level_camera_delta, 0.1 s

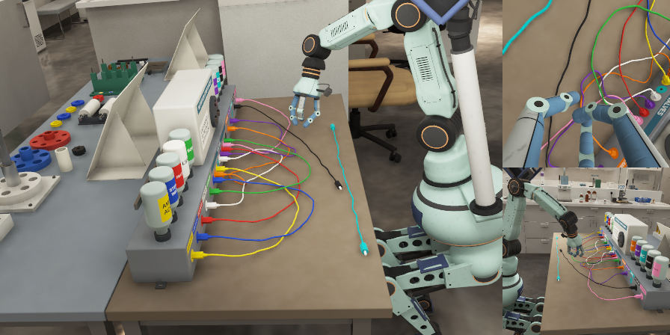R 105 672 1558, -28 90 -33, -93 -34 -12, 17, tips 0 -19 147, -10 -6 127, -16 10 147. Base. Camera 767, -4 47 88, 100 9 0

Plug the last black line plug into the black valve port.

R510501448496489500499t500500500i500500500m500500500 B500500500
